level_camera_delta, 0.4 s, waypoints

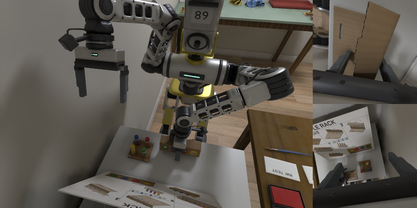R -150 304 325, -8 90 -43, -97 3 24, 110. L 86 669 351, -3 99 -12, -22 -12 -97, 68. Base. Camera 689, -1 72 69, 100 2 0

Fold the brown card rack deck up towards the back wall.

R500500499500500500500 L499507489503500499499 B499500500
